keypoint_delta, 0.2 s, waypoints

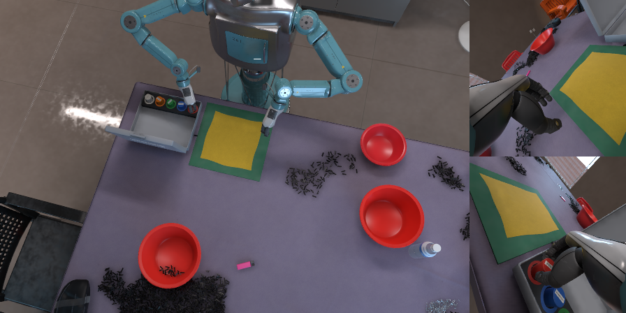R -295 1735 837, 0 100 0, 21 0 -98, 25, tips 16 26 124, 21 65 126, 4 67 125. L 73 1618 665, 0 100 0, 43 0 90, 41, tips 15 -19 124, 21 -75 125, 4 -75 125. Base. Camera 1800, -5 95 31, 100 5 0

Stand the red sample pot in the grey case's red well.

R499505501504500485497500514t500518495i500488496m501494498 L500500500502500504498500496t500500500i500500500m500500500
